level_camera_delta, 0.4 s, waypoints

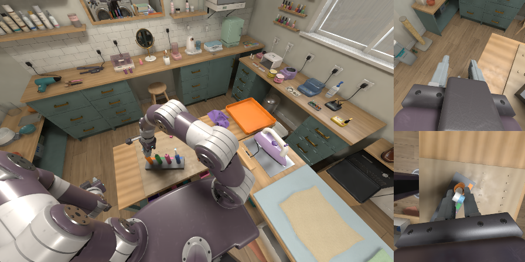R -290 697 343, -25 94 -22, -66 0 75, 21. L -508 651 158, -68 57 47, 67 22 71, 44. Base. Camera 867, 0 81 59, 100 0 0

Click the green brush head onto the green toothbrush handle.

R505499504500499500511 L500500500 B500500500
